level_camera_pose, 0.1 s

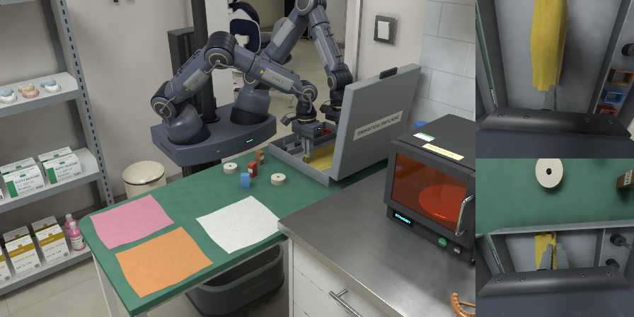R 202 743 1363, 5 100 -7, -56 9 82, 7. L 335 742 1453, 5 100 -7, -56 9 82, 2. Base. Camera 804, -3 48 88, 100 6 0
R550686591505600493444509582007 L584686613505600493444509582002 B500500500

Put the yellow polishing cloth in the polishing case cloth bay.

R549689593505600493444508582007 L582688616505600493444509582000
